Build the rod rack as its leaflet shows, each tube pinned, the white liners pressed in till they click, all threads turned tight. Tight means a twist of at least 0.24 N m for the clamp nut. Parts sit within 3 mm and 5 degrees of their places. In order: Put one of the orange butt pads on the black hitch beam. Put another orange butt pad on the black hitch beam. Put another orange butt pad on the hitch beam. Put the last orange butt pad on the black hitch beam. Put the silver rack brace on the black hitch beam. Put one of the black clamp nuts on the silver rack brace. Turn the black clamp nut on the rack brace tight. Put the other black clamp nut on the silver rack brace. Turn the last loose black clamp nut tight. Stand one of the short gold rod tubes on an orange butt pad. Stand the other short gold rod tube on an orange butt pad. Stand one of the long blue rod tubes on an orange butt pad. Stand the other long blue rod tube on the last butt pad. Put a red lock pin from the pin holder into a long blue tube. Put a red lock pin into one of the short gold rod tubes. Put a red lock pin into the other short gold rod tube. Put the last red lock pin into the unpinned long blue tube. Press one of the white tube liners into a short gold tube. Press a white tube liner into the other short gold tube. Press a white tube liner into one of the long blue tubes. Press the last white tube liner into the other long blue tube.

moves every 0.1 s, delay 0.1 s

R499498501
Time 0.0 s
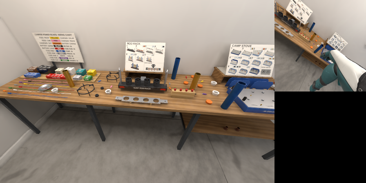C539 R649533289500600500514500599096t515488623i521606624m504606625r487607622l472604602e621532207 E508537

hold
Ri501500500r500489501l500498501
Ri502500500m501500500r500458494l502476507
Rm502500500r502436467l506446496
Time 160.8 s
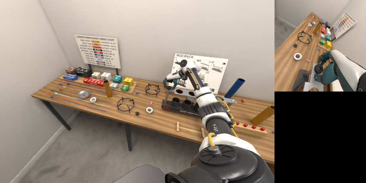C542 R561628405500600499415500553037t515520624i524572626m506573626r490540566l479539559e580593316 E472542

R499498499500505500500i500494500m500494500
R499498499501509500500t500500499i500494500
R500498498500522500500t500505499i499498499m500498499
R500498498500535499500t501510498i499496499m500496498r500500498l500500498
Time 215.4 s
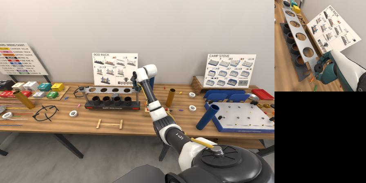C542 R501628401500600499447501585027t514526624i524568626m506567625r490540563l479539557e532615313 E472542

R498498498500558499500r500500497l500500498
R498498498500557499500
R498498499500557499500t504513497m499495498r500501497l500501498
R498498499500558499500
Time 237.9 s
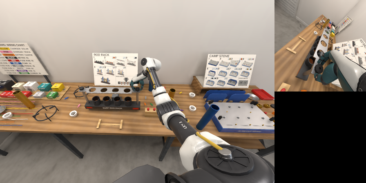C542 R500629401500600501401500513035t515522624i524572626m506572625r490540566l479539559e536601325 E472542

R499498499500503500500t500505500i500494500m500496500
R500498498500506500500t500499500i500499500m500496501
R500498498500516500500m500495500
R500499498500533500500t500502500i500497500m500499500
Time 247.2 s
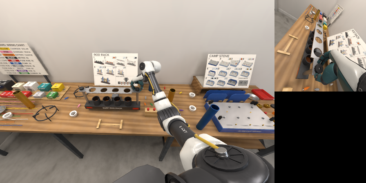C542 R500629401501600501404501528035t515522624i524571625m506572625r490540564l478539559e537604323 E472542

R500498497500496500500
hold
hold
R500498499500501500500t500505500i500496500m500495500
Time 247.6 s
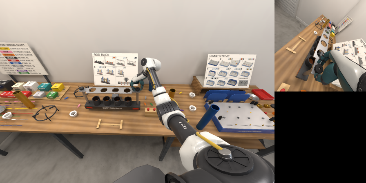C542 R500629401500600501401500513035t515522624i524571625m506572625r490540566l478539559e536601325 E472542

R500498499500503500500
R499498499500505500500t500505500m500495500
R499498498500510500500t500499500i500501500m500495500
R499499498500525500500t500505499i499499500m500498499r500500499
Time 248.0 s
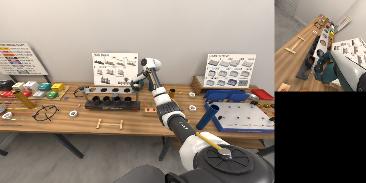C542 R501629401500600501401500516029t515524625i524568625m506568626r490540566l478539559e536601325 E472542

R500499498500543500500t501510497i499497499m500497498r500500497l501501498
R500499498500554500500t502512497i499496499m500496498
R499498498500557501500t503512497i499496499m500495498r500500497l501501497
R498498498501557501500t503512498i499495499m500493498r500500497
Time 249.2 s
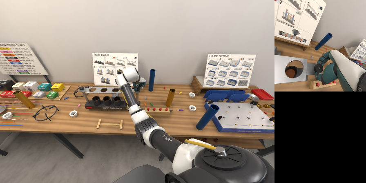C542 R501629402499600500555500583027t514525624i524568625m506567625r490541558l478541553e510612310 E472542

R498497499500551500500
R499497499500537500500t504513497r500501499l500501499
R499497499500519499500
hold
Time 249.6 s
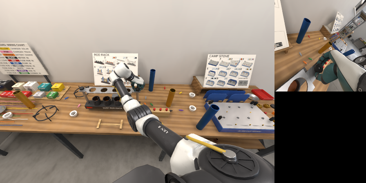C542 R501629401500600501595500532027t514525624i524568625m506567625r490541557l478542552e502597318 E472542

Rt505513497r499502499
hold
R499497499500499500500t503508498i499497499m500496498r500501500
R499497500500495500500t500502500i500499500m500499500r501499500
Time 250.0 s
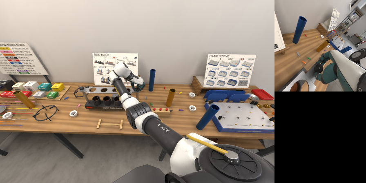C542 R501629401500600501596499528027t515525624i524568625m506567625r490543556l478542551e502596319 E472542

R499498500500487500500t499498500i500501500m500502500
R499498500500470500500t499497500i500503500m500503500r500499500
R499498499499455500500t500498500i500503500
R500498497500446499500i500502500
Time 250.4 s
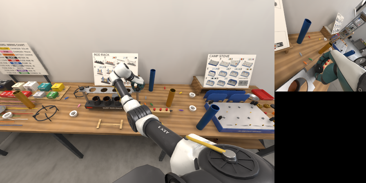C542 R501629402500600501590500544031t514523624i524569625m506569626r491542556l478542551e504601316 E472542

R501498497500444499500
R500499498500444499500t501500500m500501500r500499504l500498503
R500498499500443500500l500499503
R499498499500443500500r500499507l500499503
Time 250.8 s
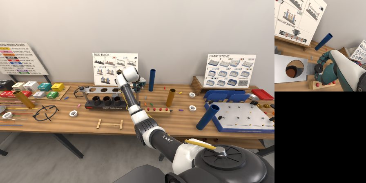C542 R501629402500600500538500593034t514522624i524571625m506571625r490542556l478542551e513614309 E472542

R500498499500443500500l501498504
R499498499500443500500r500500503
R500498498500443500500r500500502l501499503
R499498498500443500500r500500502
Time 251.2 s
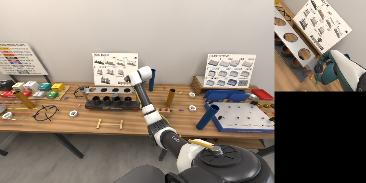C542 R501629402501600501463500593034t514522624i524571625m506571625r490541563l479539556e528616311 E472542

R499498499499443500500l500500502
R500498499499443500500r500500502
R500497499499448501500l500500502
R500497498499466501500
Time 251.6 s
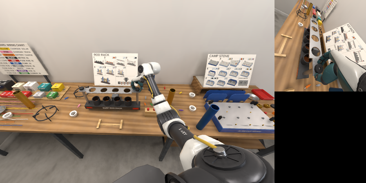C542 R500629402502600501409501542034t514522624i524571625m506571625r490541565l479539559e537607320 E472542

hold
hold
hold
hold
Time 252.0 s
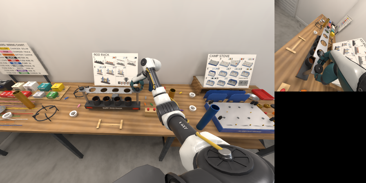C542 R501629401501600501401501513034t514522624i524571625m506571625r490541566l479539560e536601325 E472542

hold
Rt501505500i500496500m500495500
R499498499500502500500
R499498498500504500500t500505500i500495500m500495500
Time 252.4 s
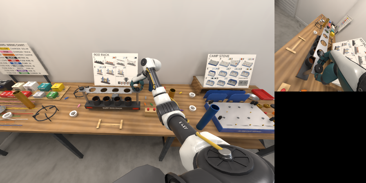C542 R501629401501600501401500514033t515523624i524570625m506571625r490541566l479539560e536601325 E472542

R499498498500510500500t500499500i500501500m500495500
R500498498500526500500t501505499i500499500m500498499
R500499498500543500500t502511498i499497499m500496498r500500497l500500498
R500499497501553500500t503516496i499493498m500494497l501500497
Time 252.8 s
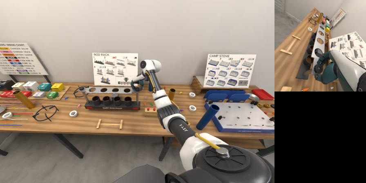C542 R501629401501600500407501536029t514523625i524568625m506567626r490541566l479539560e537604322 E472542

R499498498501556501500t502514497
R498498498501557501500m500493498r500500497l501501497
R498498499500557500500
R498498499500557500500t503513497i499493499r500500497l500500498
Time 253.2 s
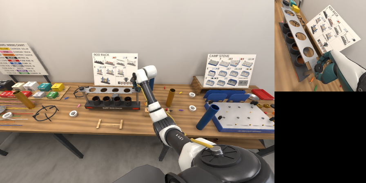C542 R501629401500600500448500585027t514526624i524568625m506567625r490540563l479540557e532616312 E472542

R499498499500557499500r499500497l500500498
R499498499501557499500
R499498499500557499500r500501497l500501498
R499498499500557500500
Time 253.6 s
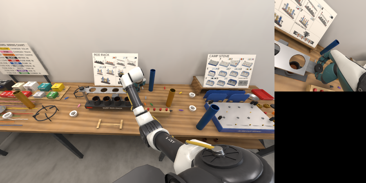C542 R501629402500600500520500598027t514526624i524567626m507567625r490540559l479540554e517616308 E472542

R499498499500557500500t504513497r500501498l500501498
R499498499500556499500
R498498499500553499500
R499497499500537499500r500501499l500501499
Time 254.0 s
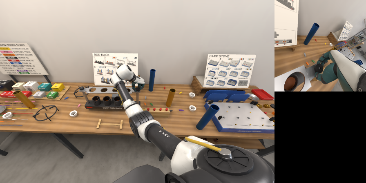C542 R501629402499600501582500558027t514525624i524567626m506567625r490541557l478541552e505605314 E472542

hold
hold
hold
R499497499500496500500t503508498i499496499m500496498
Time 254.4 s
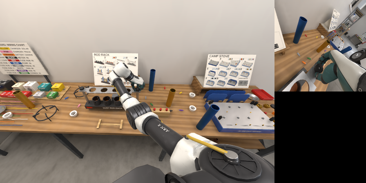C542 R501629401500600501596499528027t514525624i524567626m506567626r490542556l478542551e502596319 E472542

R499497499500490500500t500501500i500499500m500499500
R499498499499474500500t500498500i500502500m500502500
R499498499499458500500t499496500i500504500m500504500
R499498498499447499500t500497500
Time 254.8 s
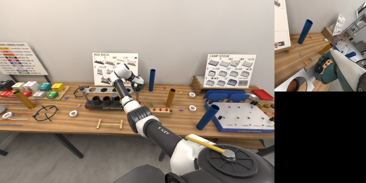C542 R501629401500600501591500542029t514524625i524568626m506568626r490542556l478542551e503600316 E472542

R500498498500443499500m500502500
R500498498501443499500i500501500m500502500r500498502l500499501
R500498498500443500500t501500500m500501500r500497503l501498505
R500498499500444500500t501501500r500499506l500499503
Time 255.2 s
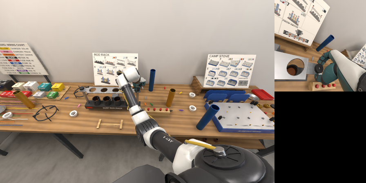C542 R501629401501600501531499595036t514521624i524571626m506572626r490541557l478542552e512614309 E472542

R500498499500443500500r500500504l501498505
R500499499500443500500r500499503l500499504
R499498498500443500500r500500502
R499498498499443500500r500500502
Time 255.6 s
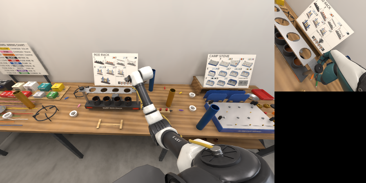C542 R501629401501600501467500594035t515522624i524571626m506572626r490540562l479539557e528617310 E472542

R499497498499443500500r500500502l500500502
R500498499499443500500r500500502
R500497499499445501500r500500502l501500501
R500497498499462501500
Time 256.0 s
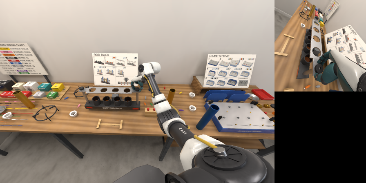C542 R500629401502600502407501537035t515522624i524571626m506572626r490540565l478539560e537609319 E472542

R499497498499482501500
R500498497
hold
hold
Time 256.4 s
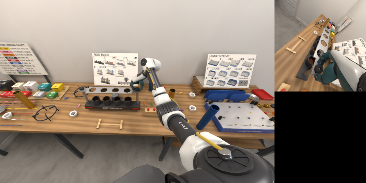C542 R500629401501600501401500513035t515522624i524571626m506572626r490540566l479539560e536601325 E472542

R500498499500501500500t500505500i500494500m500494500
R500499499500502500500
R499498499500505500500t500505500i500494500
R499498498500508500500t500501500i500498500m500499500
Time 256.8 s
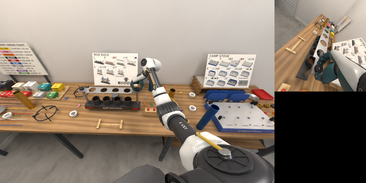C542 R500629401500600501401500515029t515524625i524567626m506568626r490540566l479539560e536601325 E472542

R500499498500515500500t501514496i499493498m500493497r500501499l500500499
R500499499501522500500t503527491i498488496m499488495r500500497l500500497
R500498499501527500500t505535486i497483494m499483492
R499498499501529500500r500500497
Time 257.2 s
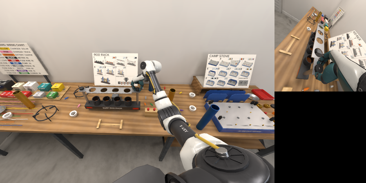C542 R501629401501600501407500537026t515526624i524566625m506567625r491540564l479540558e538605322 E472542

R499498499500529500500t504533487i497482494m500483493r500500497l501500498
R499498499500529500500l501501498
R499498499500528500500r500500497l501501498
R499498498501528500500r500500497l500500498
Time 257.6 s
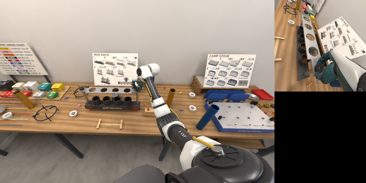C542 R501629401501600501428500569025t515526624i524566625m507567625r491540561l479540555e537612316 E472542

R499498498501528500500
R499498499500528500500r499501498l500500498
R499498499500528500500
R500498499500528500500
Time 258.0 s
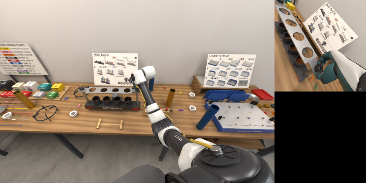C542 R500629401500600501458500591025t514527624i524566625m507567625r490540558l479540553e531616311 E472542

R500498499500528500500t505533487r500501499l500501498
R500498499500528500500
R500498498500528499500
R500498498501529499500r500501499
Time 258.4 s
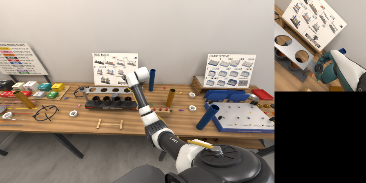C542 R501629401500600501494499600025t515527624i524566625m507567625r490541557l478541551e523617309 E472542

R499498498500528500500
R500498498500528500500
R500498498500528500500
R500498498500529499500
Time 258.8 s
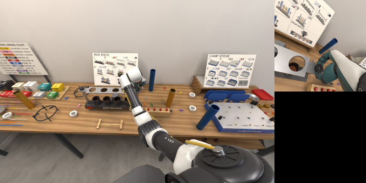C542 R501629401500600500531500595025t514527624i524566625m507567625r490542556l478541551e515615308 E472542

R500498498500529500500
R500498498500528500500
R500498498500528500500t508533487r499501500l500501500
R500498498500527500500
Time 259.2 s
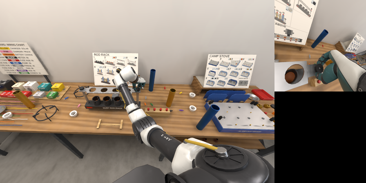C542 R501629401500600501564499577025t512527624i524565625m507568625r490542556l478541551e509611310 E472542

R501498497500522500500
R501498497500516500500
R501498497500511500500t511533487
R501497497500510500500
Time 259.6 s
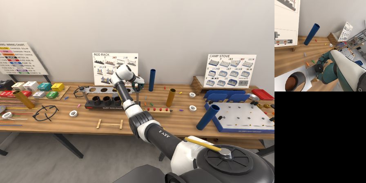C542 R501629401500600501582499557025t511527624i525565625m507568625r489543556l478542551e505605313 E472542

R501497497500510500500t513533487m498482492
R501498497499510500500
R501498497500510500500
R500498498500498500500t514533487
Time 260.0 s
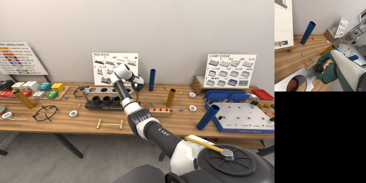C542 R501629401500600501588499548025t511527624i525565625m507568625r489543556l478542551e504602314 E472542

hold
Rt515534486
hold
hold
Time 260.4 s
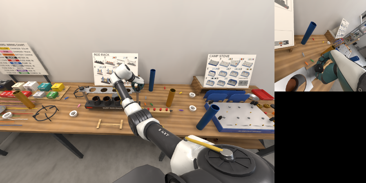C542 R501629401500600501586499550025t513527624i525565625m506567625r489543556l478542551e504603315 E472542

Rt509521493i498489496m499489496
Rt502504500i500498500m500498500
R500497498t500498500i500502500m500502500
Rt500496500i500504500m500504500
Rt501493500i500508500m500508500r500499501l500499501
Rt503480499i500521499m500519499r500498504l500500503
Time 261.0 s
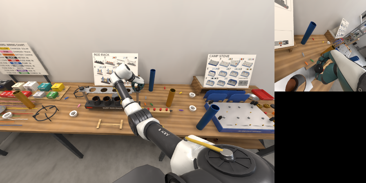C542 R501629401500600501586499550030t512524624i525568626m506569625r489543556l478542551e504603315 E472542

Rt502482500i499519500m500516500r500499503l500499504
Rt502488500i498513500r500499507l501498506
Rt501497500l501498503
Ri499500500
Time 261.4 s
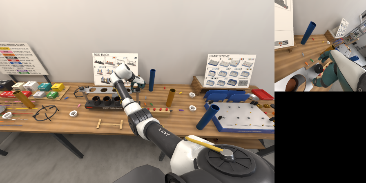C542 R501629402500600501587499550065t514507624i525586625m506586625r490541559l478541554e504602315 E472542

Rr500500502l500500502
Rr500500502
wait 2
R499493498
R500480499l501499501
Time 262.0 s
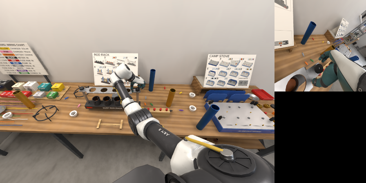C542 R501629402500600501587499550067t515506624i524587626m506587625r490541566l478540559e504602315 E472542

R506469500
R521466502501501500500
R538474504500503500500
R552485507500504500500
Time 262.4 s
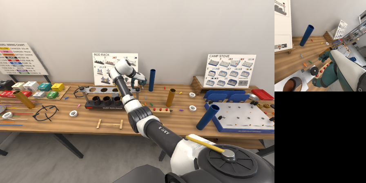C542 R504620402500600501587499550067t515506624i524587626m506587625r490541566l479539560e505600317 E472542

R558495509499504500500
R559502509500504500500
R558504508500504500500
R558507507500504500500
